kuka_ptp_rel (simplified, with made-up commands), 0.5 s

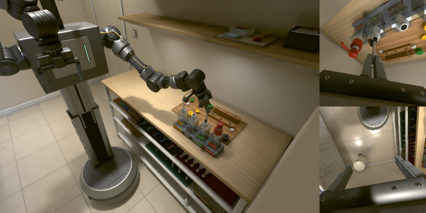R joints 153 13 -121 124 -42 43 -158, 373 -103 510, 0 0 -100, 0 100 0, 110. L joints 44 18 -6 77 0 -102 42, 686 446 258, 28 32 -90, -75 66 0, 7. Torso joints 929. Base. Camera 1040 -193 819, -60 51 -61, 66 75 -2

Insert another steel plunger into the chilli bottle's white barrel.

L: PTP_REL {A1 -0.50, A2 -0.06, A3 -0.11, A4 -0.42, A5 0.15, A6 0.90, A7 0.15}
L: GRIP(0.0)
